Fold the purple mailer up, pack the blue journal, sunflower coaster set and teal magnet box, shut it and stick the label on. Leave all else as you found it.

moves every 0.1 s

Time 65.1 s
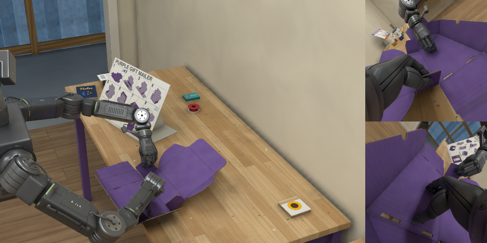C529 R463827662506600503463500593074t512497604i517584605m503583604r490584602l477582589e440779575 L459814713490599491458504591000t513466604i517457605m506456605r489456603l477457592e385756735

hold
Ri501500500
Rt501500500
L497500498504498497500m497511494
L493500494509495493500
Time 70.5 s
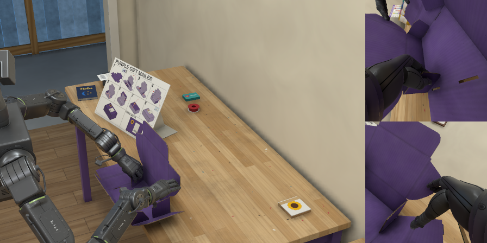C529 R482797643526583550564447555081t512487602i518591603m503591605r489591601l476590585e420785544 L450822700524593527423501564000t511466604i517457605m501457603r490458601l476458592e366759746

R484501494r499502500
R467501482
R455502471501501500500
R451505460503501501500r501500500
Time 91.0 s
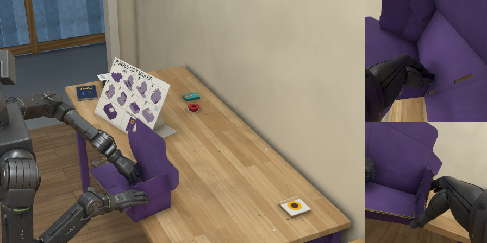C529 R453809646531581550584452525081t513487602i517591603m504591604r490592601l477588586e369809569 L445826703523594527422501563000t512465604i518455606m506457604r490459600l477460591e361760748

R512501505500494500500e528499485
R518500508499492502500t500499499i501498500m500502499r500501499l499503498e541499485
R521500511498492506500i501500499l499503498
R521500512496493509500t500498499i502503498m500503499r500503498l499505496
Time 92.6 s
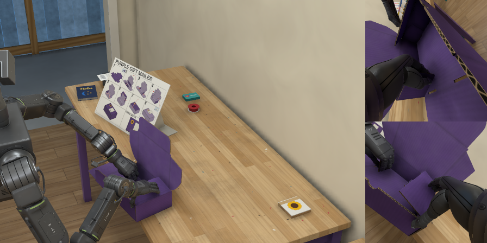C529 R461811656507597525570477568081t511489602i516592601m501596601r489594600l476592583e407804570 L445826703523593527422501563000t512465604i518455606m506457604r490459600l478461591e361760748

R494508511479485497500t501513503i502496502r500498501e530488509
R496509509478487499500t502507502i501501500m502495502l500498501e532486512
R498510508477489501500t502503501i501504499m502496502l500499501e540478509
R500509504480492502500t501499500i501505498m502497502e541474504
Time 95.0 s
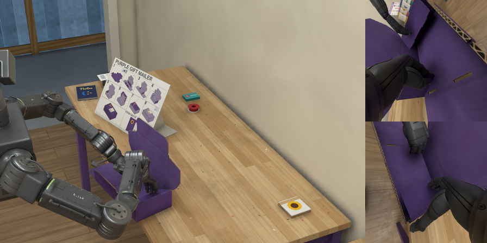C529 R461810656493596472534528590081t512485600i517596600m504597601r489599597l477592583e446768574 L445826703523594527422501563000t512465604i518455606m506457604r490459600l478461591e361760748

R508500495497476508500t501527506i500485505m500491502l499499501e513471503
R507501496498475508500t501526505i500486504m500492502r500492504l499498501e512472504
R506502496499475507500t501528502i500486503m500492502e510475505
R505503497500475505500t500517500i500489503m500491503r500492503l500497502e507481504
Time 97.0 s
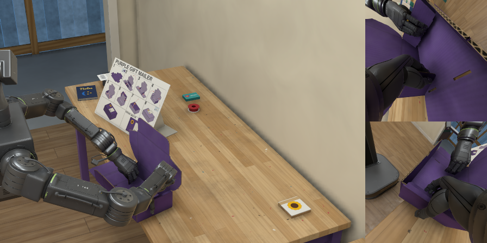C529 R466821655499598482442514580055t513508606i517576606m503576605r490575602l477575591e450761581 L445824703521594527422500563000t513465604i518455606m506456605r489458601l477460592e361759748

R496509499489502505500t500501499i500499500m500498500e504491522
R498505499493502506500t500501499i500498500l500499500e502494516 Li497522489r501503499l501502499
R500502497498501507500t500502500m500498500l500498500e501497511
R501501496502501507500t500505500i500495500m500496500r500499500l500496500
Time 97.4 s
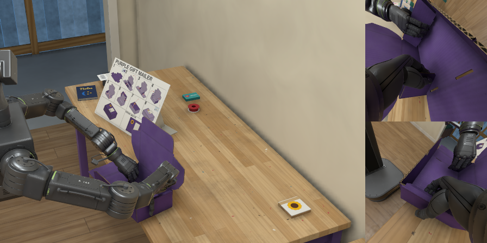C529 R465823654492596473442518579053t513509605i517575606m503575605r490575602l477573591e451759586 L445824703521594527422500563000t513465604i518455606m506456605r490458601l477460592e361759748

R502500495504500508500t500507500i500495500m500495500e500500503
R502500495505501508500t500508499i500494500m500494500r500498500e500500502 Lt504465478i497522488r501504498l503502499
R503499496506500508500t500508498i500493499m501492499l500497500e499500502
R503499496506500507500t500508498i500492499m501492499l500495500e500499503
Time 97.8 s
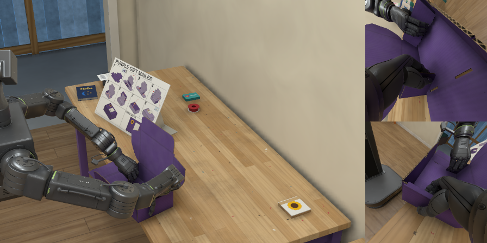C529 R465823653484596478441509580038t513519604i517568605m503570605r490574602l477569591e451758586 L445824703521594527422500563000t513465604i518455606m506456605r490458601l478459592e361759748

R502500496505500505500t500502499i500495499m500493499r500499500l500494500e500500502
R501500497504500504500t500502500i500496500m500494500l500494500e499500501
R500500498504500503500t500503500i500496500m500494500r500499500
Ri500496500r500499500l500497500
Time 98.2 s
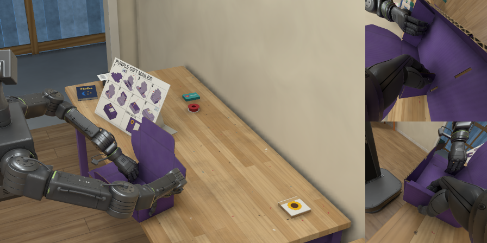C529 R466823653479596482441502581031t513521603i517564605m503565605r490573602l477563591e451758586 L445824703521594527422500563000t513465604i518455606m506456605r490458601l478459592e361759748

Rt500505499i500495499m500494499l500496500
R500499498501501501500t501507499i500495499m500494499r500499500
Rt501508498i500495499r500498500l500497500
Rt501509498i500496500m500495500
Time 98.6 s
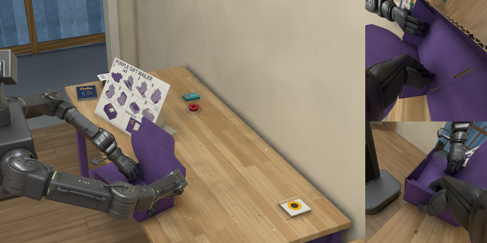C529 R466823653478596483441500581024t513524603i517560604m503561605r490571602l477560591e451759586 L445824703521594527422500563000t513465604i518455606m506456605r490458601l478460592e361759748

R499499500501500500500t501510498i500495500m500495500r500498500l500497500
Rt501511497i500495499m500495499r500498500l500497500
Rt501512497i500494499m500494499r500498500l500497500
Rt501513496i500493498m500494498r500498500l500497500
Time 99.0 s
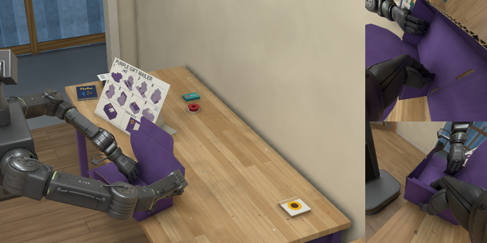C529 R466823653478596484441500581016t514528603i517556604m503557605r490569602l477557591e451759586 L445824703521594527422500563000t513465604i518455606m506456605r490459601l479461591e361759748

Rt501513496i500493499m500494499r500497500l500497500
Rt500514496i500493499l500497500 Lt503465478m498511493l501500500
Rt500515495i500494499m500495499r500497500
Rt501517494i500493498m500495499r500497500l500497500
R499499500500499500500t501518492i500491497m500494498r500497499l500499500 Lm498510494l499500500
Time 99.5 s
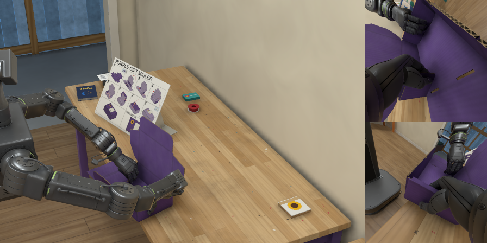C529 R466823653478596484441500581012t514530603i518553605m503555605r490566602l477555592e450759586 L445824703521594527422500563000t513465604i518455606m506457605r491459601l479460591e361759748

R500499500500498500500t501519492m500493498r500496499e501496507
Rt501521491i499490497l501498500e502494508
R500499500t501521491m501493498r500497500
Rt501523489i499489496m501492497
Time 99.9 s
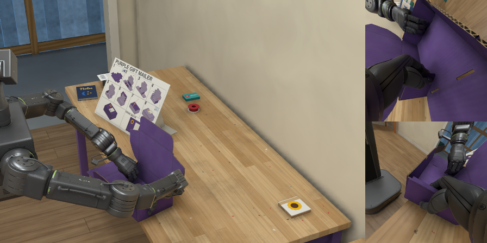C529 R466824653478596483440500580010t514530603i517553604m503554605r490562601l477554592e451758587 L445824703521594527422500563000t513465604i518455606m506457605r491459601l478460591e361759748

Rt502524489i500488496m501491497r500497500
Rt502525488i500487496r500497500
Rt502525487i500487495l500498499
Rt502527486i499486495m500491496r500497500
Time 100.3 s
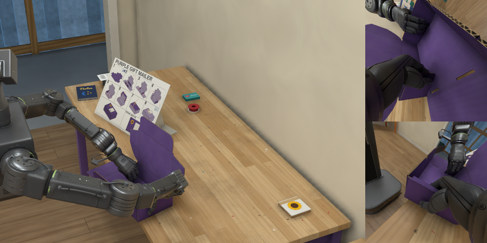C529 R466824652478596483439500580008t514531603i518551604m504552605r490558601l477553592e451757587 L445824703521594527422500563000t513465604i518455606m506457605r491459601l478460591e361759748

hold
Rt502528485i499485495m500490496r500497500
R499499501500500500500t503529484i500485494r500497500
Rt503530483i500484494m500490496r500497499
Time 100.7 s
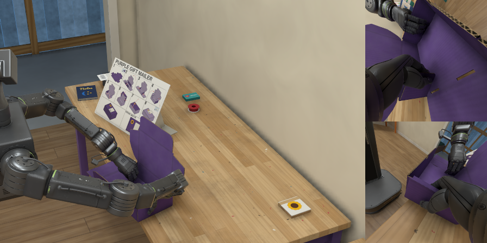C529 R466824652478596483439500579006t514532603i517550605m503551605r490555601l477552591e451757587 L445824703521594527422500563000t513465604i518455606m506457605r491459601l478460591e361759748

Rt503531482i500484493r500497499
R499500501t502527485i499486494 Lt502468481i498520490m498509494r500502499
R500504500497500498500t501522489i499490496m501493497r500499500 Lt500474486i498516492m498508495r500501499
R500508500495500496500t500517492i498493497m501495498r500500501l500501501 Lt500478490i499514494m499507497l499500500
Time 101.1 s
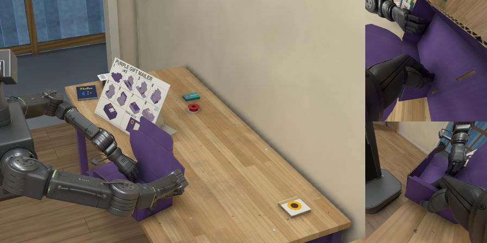C529 R466824652479596483439501579004t514533603i518549604m503550605r490552600l477552591e451757587 L445824703521594527422500563000t512465604i518454606m503457604r490459601l478460591e361759748

R500511500495500496500t499514494i499494498m501496498r500501501 Lt500481492i499513495m501506497r499500500
R500515499t499512495i499495498 Lt499483493i498511496m501505497r500499500
R500517499497501499500t498510496i500496499m500497499l500499500 Lt499484493i497509496m500504497
R500518499498501500500t500510497 Lt499485494r500499501
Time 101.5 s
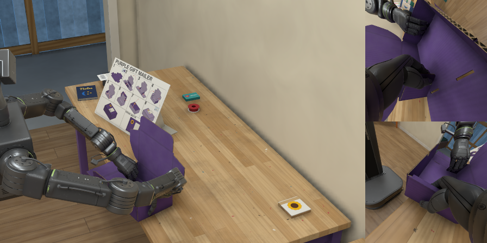C529 R467825653483596480439506579005t514532603i517549604m504550604r490553601l477553592e451757589 L445824703521594527422500563000t512466605i518455606m504457605r490458601l477460591e361759748

R499519498t500510497 Li499509497m500504498r500498501
R499519497t500509497 Lt499486495i500508497
R499518497498500503500l501499500 Lt499487495r499500500
R499517496498500505500i499498499
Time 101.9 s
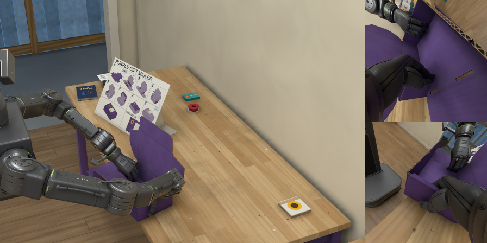C529 R467826653486597481439507579006t515531604i518549604m504549604r490553601l476551592e451758588 L445824703522594527422500563000t511467605i518455606m503457605r490457602l477460591e361759748

R499516496499500507500t499509497 Lt499487495
R499516495500501508500
R499516495500501508500m500499500 Li499507497r501500500
R499516495500501508500 Lm500503498
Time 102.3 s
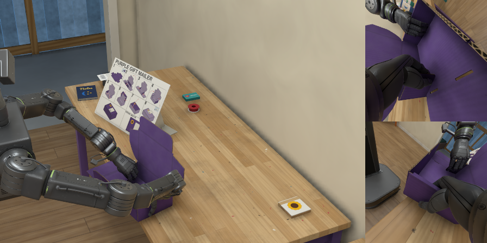C529 R467826654485598485439503579006t515530604i517548604m504549604r490553601l476551592e450759588 L445824703522594527422500563000t511467605i518455606m503457605r489457601l477460591e361759748

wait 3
Rl501500500
hold
hold
R499510495t499514495i500497499m500498499 Lt500484494i499510497m501505498
R499506495t501525489i500491497m500495498r500498500l501499500 Lt502473486i498516493m501508495r500502499
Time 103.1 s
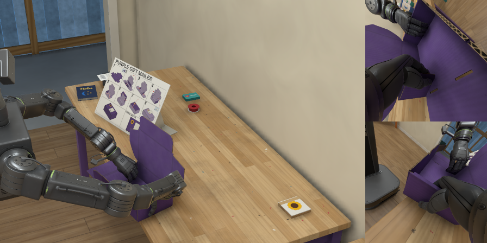C529 R467826654484598486438501579006t515530604i517548604m504548604r490553601l476550592e450759588 L445824703522594527422500563000t511467605i518454606m503457605r490457601l477460591e361759748

R499503495t503534480i500485493m500492496r500497499 Lt504464478i498521489m501511494r500503499l501501500
R498501495r500497499l501498500e501499504 L502501498500501500500t504464477i497522488
R497501493498504506500t503534480i499485493m501491496r500497499 L502500496500503500500
R494501490498506505500l501498499 L503500495500505500500m501511494r500502499
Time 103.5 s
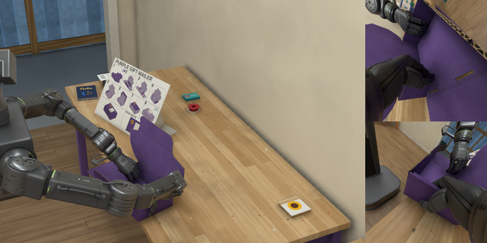C529 R467826653483597485438501579004t514531604i520547604m503548604r490550601l476548592e451758587 L445824703522594526423500563000t512465604i518454606m503457604r490459601l477461592e361759748

R490502486498510505500t504534480 L504500493500508500500t504465478m502511493
R487502483499512505500r500499500 L506500491500510500500
R485502482499514505500 L507500490500511500500m500510494r501503499l499500500
R485503481500514504500 L508500489500512500500m502512493e516489496
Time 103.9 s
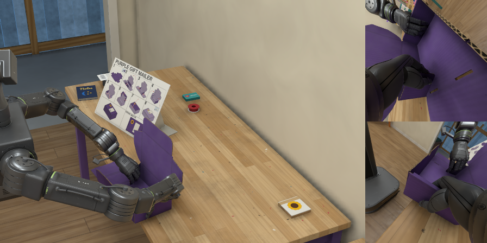C529 R464826649481597486446501584004t514531604i519547604m504547604r490549600l476548591e451757579 L447824701524594524429500570000t512465604i518455606m502457604r490459601l477461592e364757748

R485503482500514504500 L508500489500512500500
R485503483500513504500 L508500490500512500500m503513492l501500500
R487502486500511505500 L507500492500509500500
R490502490500508505500 L505500494500506500500m502512493
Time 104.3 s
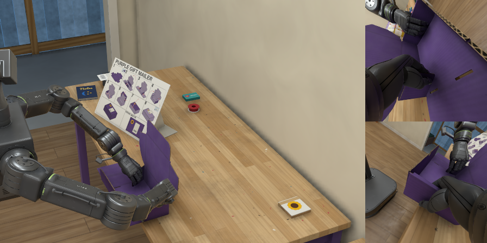C529 R460826645479597489456501590004t514531604i519547604m504547604r490549600l476548591e450756569 L450824698527594521438500579000t512465604i518455606m503457604r490459601l477460592e368754747

hold
R496503496500504504500t503527487i498488495m500493497r500499500l501500500 Lt502472485i499517492m501509495r500502499
R498503498t501510497i499496499m500498499 Lt500490496i500506498m501503498r500501500
R499503498500502504500t500499500i500501500m500501500r500501500l500501500 Lt500501500i501500500m500499500r500499500
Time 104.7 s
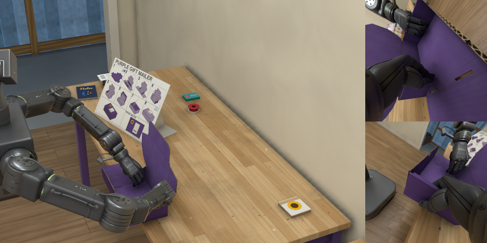C529 R459826644478597489459501591004t514531604i519547604m504548605r490549601l476548591e450756567 L451824698527594520440500580000t512465604i517454606m503457605r490459601l477460592e369753746

R500502499t500499500r500502500 Lt500501500i501499500l500498500
R501501499t500502500i500500499m500499500r500501500l499500500 Ll500499500
R501501500499500503500t501502499i501500500m500501500r500501500l500501500 L500499499i499499500m500499500r500499500l500498500
R501499500t501500499i501503500m500503500r500503500l500503500 L500496499t500501500i500497500m500497500r500497500l500497500
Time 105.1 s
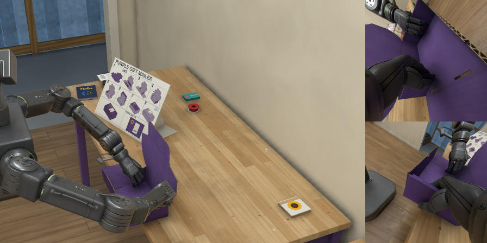C529 R460825644477597490460500592008t513527605i519548604m504548605r490550601l476548591e450756568 L451824698527594520440500580001t512468605i518453606m503455605r490458601l477459592e369754746

R501492500t501492499i500510501m500510500r500510501l500510501 L499486500500498500500t500508500i500492500m500491500r500493500l499489500
R500482500t500497499i499505501m500504500r500504501l500505501 L499474501499496501500t501503499i500499499m500497500r500495500l501494500
R499467499t499493500i499509501m499507501r500508501l500509500e503483494 L499461502498493502500t501506499i500495499m500494500r500491501l500489500
R498455499t499497501i499505501l501505500e504478492 L499452502498490502500t501501500i500499500m500498501r500495501l500494500
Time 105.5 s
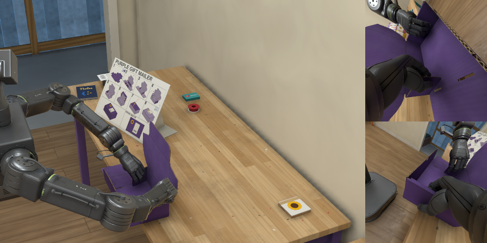C529 R460821644475596489459500591020t514522604i519555605m504555605r490557602l476556592e450754567 L451818698526594520438500578011t512473604i517449605m503450605r490451602l477450592e368751747

R498452499t499492500i499510500m499509500r500510500l500510500e504475492 L498452503497488503500t500507500i500493500m500492500r500491500l500491500
R498457501501500500500t499493500i499508500m500509500r500508500l501508500 L498457502497487503500t500503500i500497500m500496500r500496500l500495500
R499470506501501498500i499505500r500504500l501507500 L498470503497487504500t500507500i500493500m500492500r500492500l500491500
R498482514502503495500 L497482503497487504500t500502500i500498500m500498500r500498500l500497500
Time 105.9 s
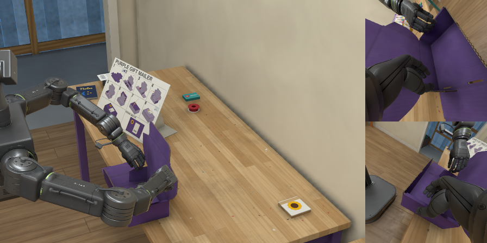C529 R460808644476596489460500592038t513515604i518565605m504565605r490566602l477566592e451747564 L450805699520596520428500569023t512478604i518443605m503443605r490443602l477441592e367746749

R496492527503506491500 L495492503496487504500t500507500i500493500m500494500r500493500l500493500
R495497537505508486500t500499500 L493496503495487504500t500502500i500498500m500498500r500498500l500499500
R494499540506509484500 L490499503493486504500t500507500i500493500m500493500r500493500l500493500
R495501537506508483500 L487499504492485504500t500502500i500498500m500498500r500498500l500498500
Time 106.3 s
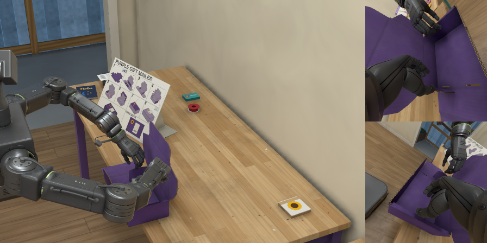C529 R459807654486599494466501594039t513513604i517565605m504566605r490566602l477568592e452746567 L449803700513597518419500559033t512483604i518438605m503438605r490438602l477436592e365746750

R498512528506505485500e503499513 L485499504491485504500t500507500i500493500m500493500r500493500l500494500
R502526518505503487500e502506513 L482500504491484504500t500502500i500498500m500498500r500498500l500499500
R505540510504501490500 L480500505490484504500t500507500i500494500m500493500r500493500l500493500
R507549505503500492500 L478500505489483504500t500502500i500499500m500499500r500498500l500498500
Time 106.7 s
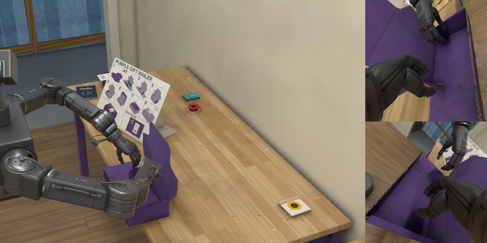C529 R460812661500600500471500596040t513513604i517565605m504566605r490566602l477568592e453746571 L443803701507599510410502544043t512488604i518432606m503432605r490432602l476430592e361747752

R506546502502500494500 L476500505488482505500t500507500i500493500m500494500r500493500l501496500
R503540500 L473500505487482505500t500502500i500498500m500499500r500499500
R500531499 L472500505486481505500t500507500i500493500m500493500r500494500l501496499e472499508
R499525499499500499500 L470500505485480505500t500502500i500499500m500498500r500499500l500498499
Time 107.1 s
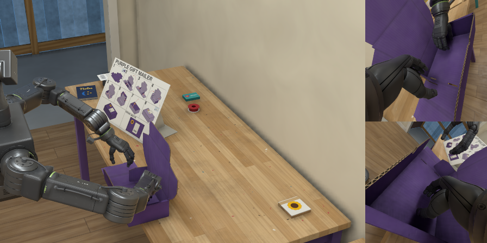C529 R462826662505600501471500596040t513513604i517565605m504566605r490566602l477568592e451753573 L436803702502600497403503526053t512493604i518427606m503428605r490427602l477426592e352748754

R499518500498500499500 L468501505485480505500t500507500i500494500m500493500r500494500l500494498
R499515499i500501500 L469501505485480505500
R500516498 L477502504489485504500r500496500
Ri501503501
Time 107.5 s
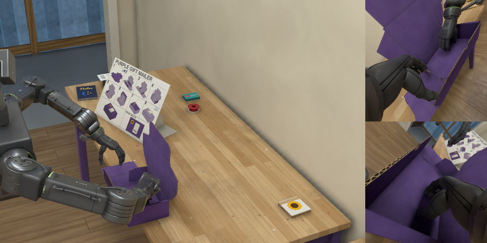C529 R461827663506600501471501596040t512512604i517563604m504565605r490566602l477568592e451755575 L426803703500598482400501505066t512500604i518422606m503421605r490422602l477421590e343747755

hold
R500515497498500500500t501502501i501505502 L500500500
Rm499501501
Rt501503501i501506502
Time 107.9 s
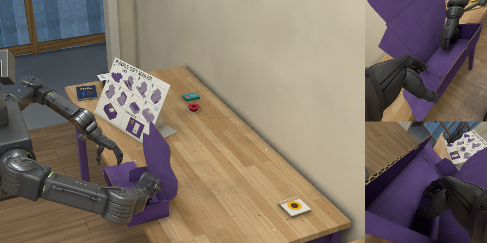C529 R461827663506600501471501596040t512512604i517563604m504565605r490566602l477568592e451755575 L425803703500598480400500502066t512500604i518422606m503421605r490421602l477420590e341747756

hold
Rt501503500i501507502
Ri501508502m500502501
Rt501504500 L502500500
Ri501509502
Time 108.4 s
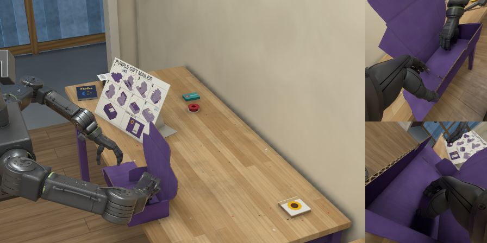C529 R461827663506600501471500596039t512512605i518563605m503565605r490566602l477568592e451755575 L425803703500598480400500502066t512500604i518422606m503421605r490421602l477420590e341747756

R500516497i501509502 L502500500
Ri501510502
hold
Ri501511501m500501500
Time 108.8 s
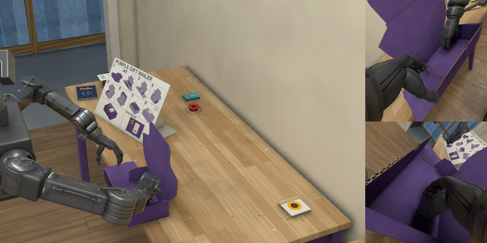C529 R461827663505600502471500596039t513513605i518563606m503566606r490566602l477568592e451755574 L425803703500598480400500502066t512500604i518422606m503421605r490421602l477420590e341747755

hold
Rt501504499m500500499
Ri501512500m500499499 L501505501497496500500i500499500r500499500l500499500
Ri501512501 L500513503494489499500
L500521505491483498500t500502500i500498500m501498500r500497500l500498499
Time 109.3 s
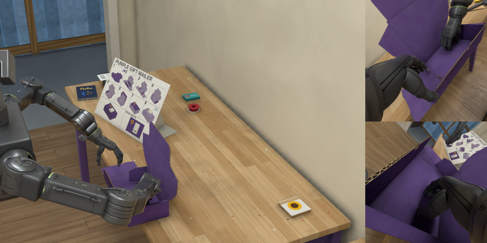C529 R461827662505600502471500596038t513514604i518564605m503566605r490566602l477568592e451755574 L425804703501597478400500498067t512500604i518421606m503421605r490421602l477420590e341748755

Rt501502500i501512501 L499525506489480498500r500498500
Ri501513501 L499525507489480498500t501503500i500497500m500497500r500497500l499497499
L499524507490481498500
Ri501514501 L500522507491484498500t500504500i500496500m500496500r500496500l499496498
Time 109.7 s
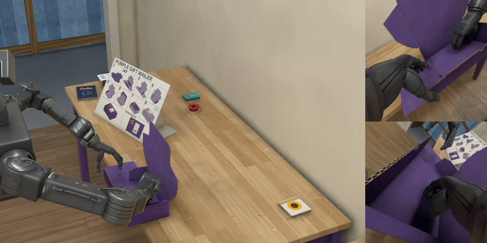C529 R461827662505600502471499596038t513514604i518564605m503566605r490566602l477568592e451755574 L425811704509594468403501478073t513503604i518418606m503418605r490418602l477418589e337753755

Rt501501500 L500520507492486499500
L500517507493488499500t500504500i500497500m500496500r500496500l500496498
Rt501501501i501515501 L500514507495490500500
L501512507496493500500t500504499i500497499m500495500r500496500l500495497
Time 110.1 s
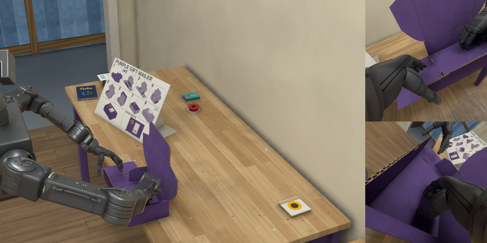C529 R461827662505600502471499596038t513514604i518564605m503566605r490566602l477568592e451755574 L424817706515591462407501464081t512508604i518415606m503414605r490413602l476415587e335756754

Rt501500501 L504510507498496500500
Ri501516500 L510507507t500504499i500494498m500495499r500495499l500496498
L518505507
Rt500499500 L528503507r500498499e521503498
